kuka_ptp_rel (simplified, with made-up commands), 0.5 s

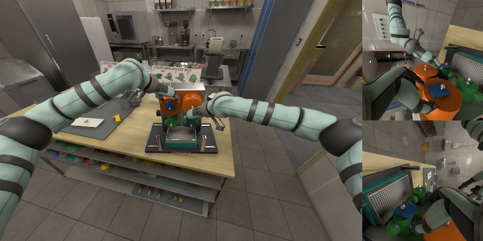R joints 89 49 -75 90 88 -40 -28, 624 -33 183, 65 1 -76, -2 100 0, 29, tips 12 11 105, 12 67 106, 5 37 62. L joints 85 51 -51 91 99 -65 -27, 622 71 286, 65 1 -76, -1 100 0, 29, tips 12 -11 104, 13 -68 106, 5 -37 62. Torso joints 232. Base. Camera 159 3 547, 77 3 -63, 3 -100 0

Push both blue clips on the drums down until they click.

R: PTP_REL {A1 -1.17, A2 3.43, A3 1.40, A4 1.14, A5 3.82, A6 -0.51, A7 -4.21}
R: GRIP(29.2)
L: PTP_REL {A1 -1.14, A2 3.00, A3 1.58, A4 0.43, A5 3.21, A6 -0.72, A7 -2.85}
L: GRIP(28.7)
